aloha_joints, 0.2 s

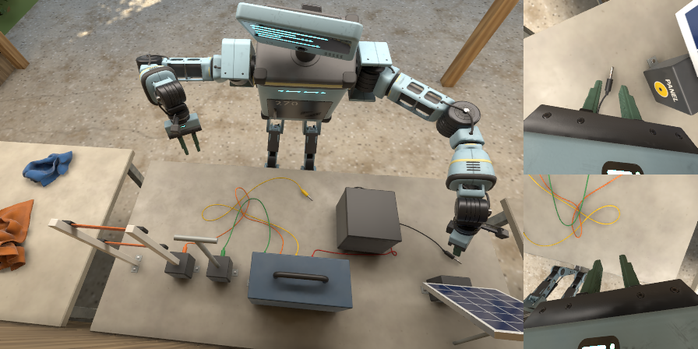R joints 75 90 -27 130 99 -88 16, 388 -380 229, 31 15 -94, 43 -90 0, 31. L joints 116 58 -101 67 72 -69 66, 624 566 76, 27 32 -91, 78 -63 2, 31. Torso joints 421. Base. Camera 919 -63 997, -50 -7 -86, -9 100 -2
[2.027, 1.006, -1.765, 1.167, 1.259, -1.197, 1.156, 0.29, 1.315, 1.564, -0.474, 2.264, 1.730, -1.541, 0.283, 0.29, 0.421, 0.000, 0.000, 0.000]

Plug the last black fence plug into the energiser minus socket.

[1.982, 0.996, -1.763, 1.152, 1.249, -1.154, 1.162, 0.29, 1.316, 1.562, -0.474, 2.263, 1.729, -1.542, 0.284, 0.29, 0.421, 0.000, 0.000, 0.000]
